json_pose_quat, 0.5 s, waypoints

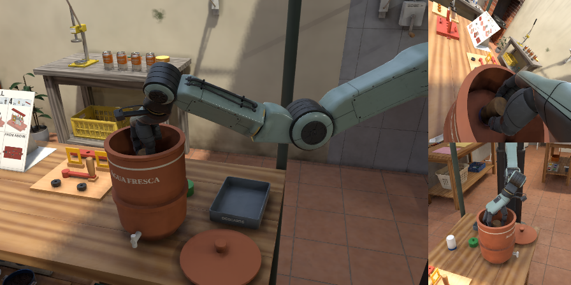R 836 -52 230, 0 0 -100, 44 -90 0, 45, tips 20 24 149, 31 87 150, 8 88 150, -13 50 68. Camera 666 775 681, -1 -89 -45, -100 2 -1
{"arm": {"position": [0.836, -0.052, 0.230], "rotation": [0.000, 0.975, 0.224, 0.000], "gripper": 0.045, "thumb": [0.020, 0.024, 0.149], "index": [0.031, 0.087, 0.150], "middle": [0.008, 0.088, 0.150], "ring": [-0.013, 0.050, 0.068]}}

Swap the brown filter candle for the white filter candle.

{"arm": {"position": [0.835, -0.053, 0.230], "rotation": [0.002, 0.830, 0.557, -0.002], "gripper": 0.029, "thumb": [0.020, 0.048, 0.144], "index": [0.029, 0.074, 0.148], "middle": [0.008, 0.077, 0.147], "ring": [-0.013, 0.052, 0.067]}}
